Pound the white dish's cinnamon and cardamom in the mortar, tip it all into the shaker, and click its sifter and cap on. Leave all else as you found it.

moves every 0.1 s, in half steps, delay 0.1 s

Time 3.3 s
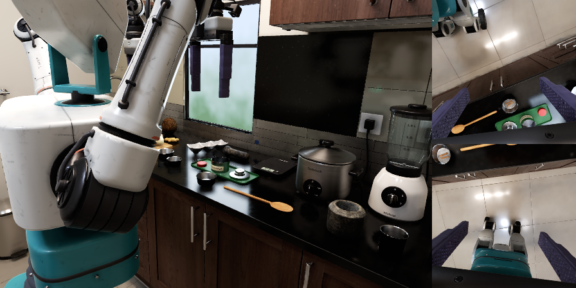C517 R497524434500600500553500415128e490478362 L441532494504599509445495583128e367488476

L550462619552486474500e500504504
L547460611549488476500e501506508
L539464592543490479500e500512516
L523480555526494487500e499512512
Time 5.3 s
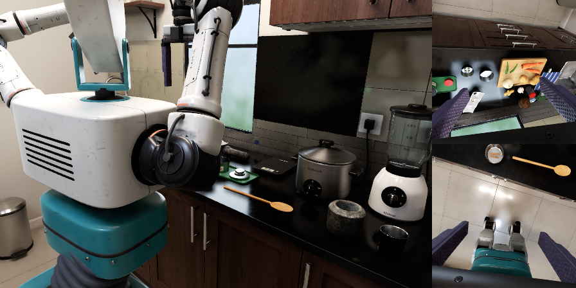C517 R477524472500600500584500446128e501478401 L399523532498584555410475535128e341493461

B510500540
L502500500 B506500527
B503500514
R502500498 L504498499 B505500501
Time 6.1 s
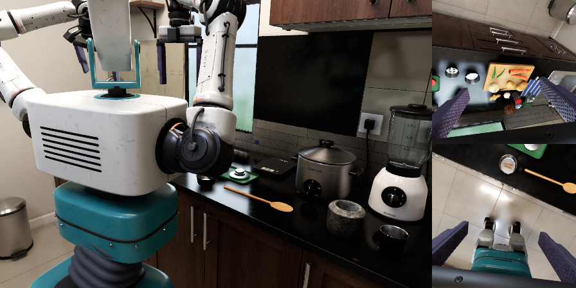C517 R474524484500600501589500454128e505478419 L391522536493583555407475526128e339492460

B558499479
B559499478
R500498498 B555499480
B547499483
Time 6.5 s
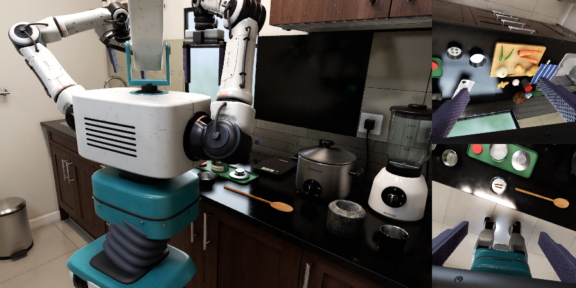C517 R494524506500600500585500448128e518478436 L415523565497584555409475533128e355492487

B536499487
B522500491
B508500496
B500500494
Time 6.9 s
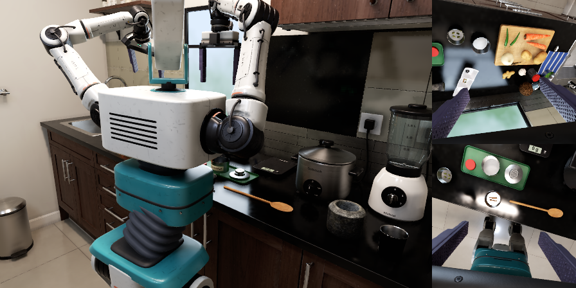C517 R505524517500600500583500445128e527478448 L428523578498584554410475536128e367492505

B498500486
R500500500 B499500475
R504502502 L506502503 B500500464
B501500455
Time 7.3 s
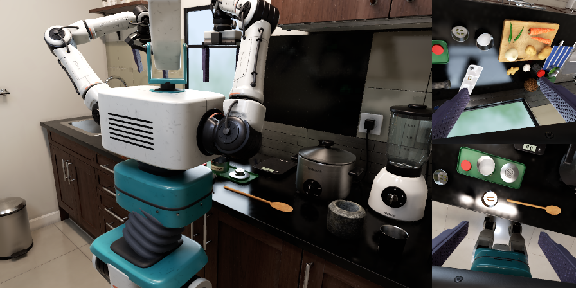C517 R508524513500600500580500440128e528478445 L435523578502584555412475541128e370492509

B501500447
B501500440
L502498500 B500500434
R502500498 B500500429
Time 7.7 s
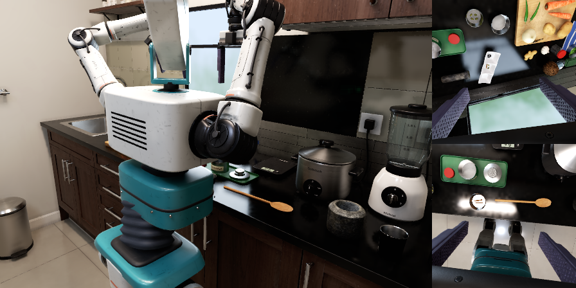C517 R521524504500600500569500428128e529478434 L460523581511584554420475555128e383492522

B500500425
B500500422
B500500421
B500500421
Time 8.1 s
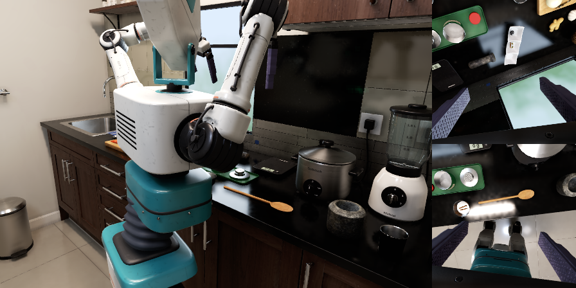C517 R534524490500600500553500415128e527478418 L490523577521584550433475570128e405492537

B500500423
B500500425
B500500429
B500500434
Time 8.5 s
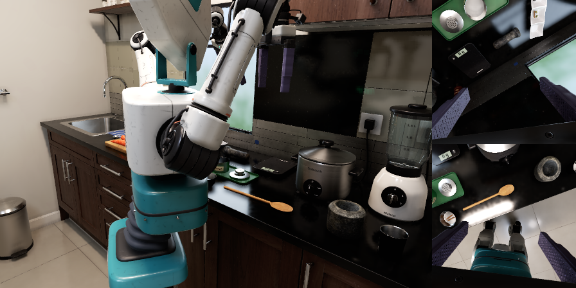C517 R545524470500600500532500405128e521478402 L523523566532584544451475584128e431492547

B500500441
B500500448
R500500502 B500500456
B500500465
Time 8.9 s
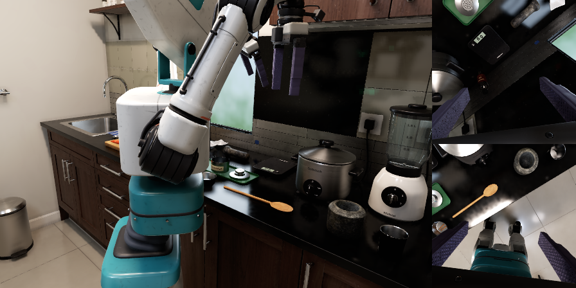C517 R551524452500600500512500401128e514478391 L548523551541584537469475592128e452492550

L498500502 B500500475
B500500485
R498500502 L498500504
hold
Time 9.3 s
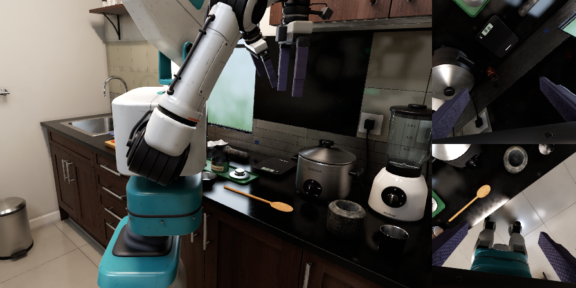C517 R552524446500600500505500400128e510478387 L555523544543584534475475594128e461492551

R500500502
hold
L500500498
hold
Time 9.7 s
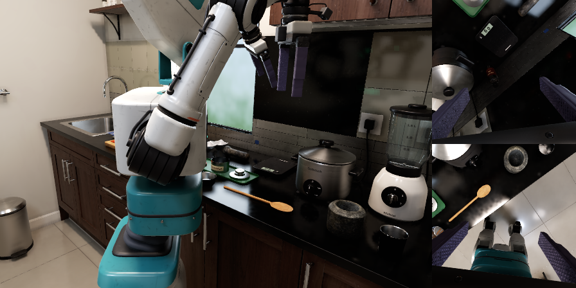C517 R551524447500600500505500400128e510478387 L555523545543584534475475594128e461492551

hold
L498502504498498500493
L488516517490484497500
L475530535481466492483
L465544550471452488500
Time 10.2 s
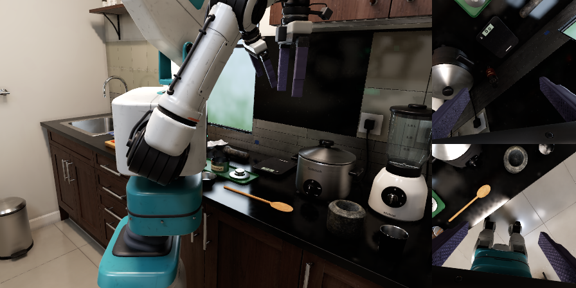C517 R552524447500600500505500400128e510478387 L554524546542584533470478593128e460493552

L458552559467444488473
L456554563467440490500
L456554561467438490490
L456554561469438490500
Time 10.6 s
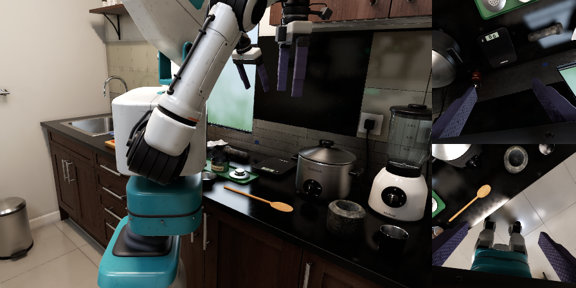C517 R551524447500600500505500400128e510478387 L545535559538588529435503576101e454505560

L454554563471436492489
L454554563471436492500e468544510
L456554563473436493490
L454552563474434495500
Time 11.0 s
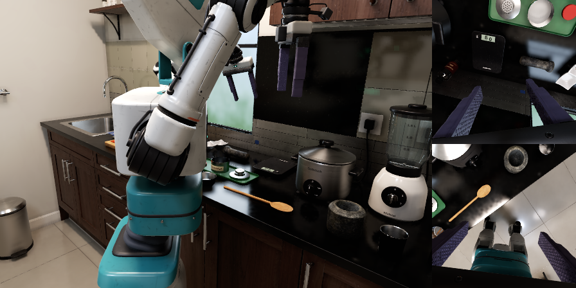C517 R551524447500600500505500400128e510478387 L536547572532592524409522534080e447518565

L454552563474434497490
L454554563476434497500
L454554563478434497490
L456552563478432497500
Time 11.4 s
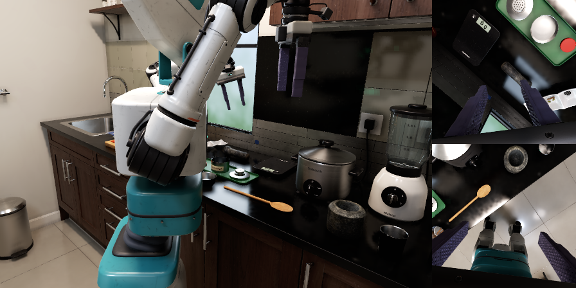C517 R551524447500600500505500400128e510478387 L526558586525595519406528482060e440521563

L456552561480432498489
L456552561482434498500
L456552561482434500490
L456552563482432500500
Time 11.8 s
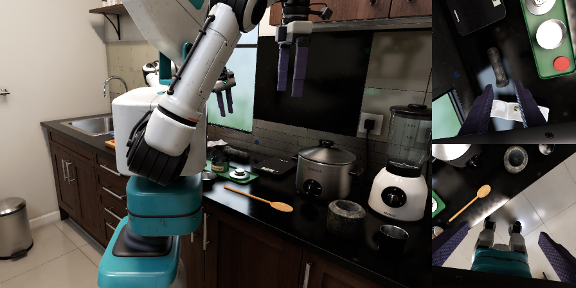C517 R551524447500600500505500400128e510478387 L517569598519597515425524439039e436520561

L456554563484432502497
L456552563486432502500
L456552561487430504500
L456552561489430505500
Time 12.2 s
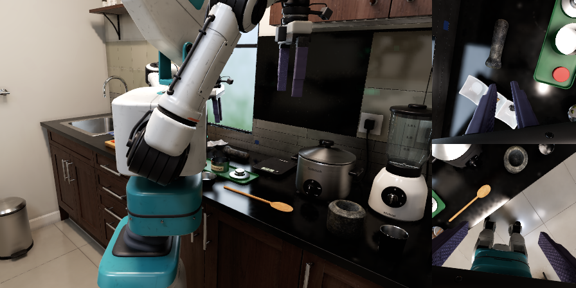C517 R551524447500600500505500400128e510478387 L506582613511599508472511405026e439521563

L456552561489432505500
L456552561491432507500
L458552561491432507500
L463546554493440507500
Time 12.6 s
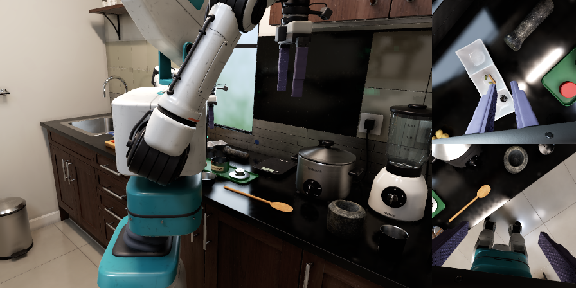C517 R551524447500600500505500400128e510478387 L496593627504600503524502403026e446524566

L470536543497454506500
L483518524500474504500
L495504507
hold
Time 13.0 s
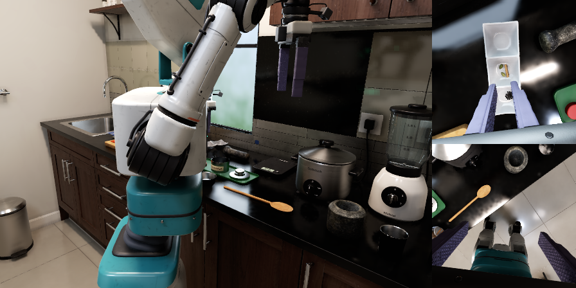C517 R551524447500600500505500400128e510478387 L490601636500600499556499417026e454531570

hold
L504516500
L510536503500498500500
L516560504
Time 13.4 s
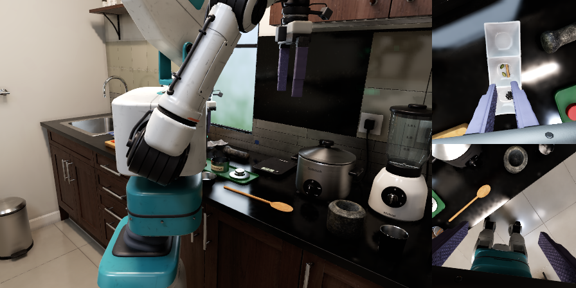C517 R551524447500600500505500400128e510478387 L490602636500600500556500417026e455531570

L517578506502498500500
L514576504502498500500
L506564503
L502546502
